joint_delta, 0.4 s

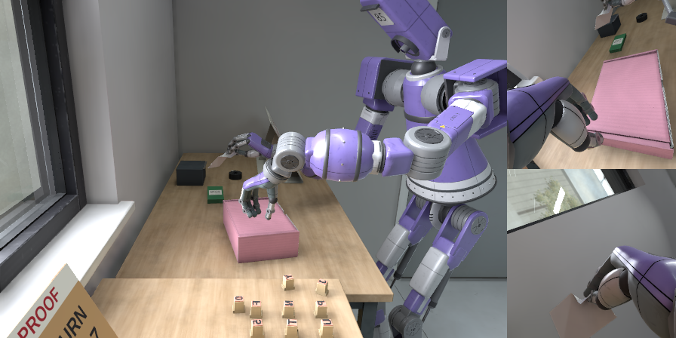R joints 27 12 -11 105 -77 -33 58, 592 -263 214, 78 -53 -34, 48 15 87, 0, tips 11 48 122, 19 50 124, 6 55 125, -12 47 120. L joints 91 29 -69 61 95 -62 -37, 612 99 147, -7 -4 -100, -49 87 0, 22, tips 15 -29 125, 21 -66 125, 4 -65 125, -12 -66 121. Torso joints 470. Base. Camera 945 968 569, -32 -90 -31, -95 33 2

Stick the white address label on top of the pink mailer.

R502509381527528477408500t513520491i500486493m499487493r500500500 L499500500499500501499499t500500500i500500499m500500500r500499500 B500500500
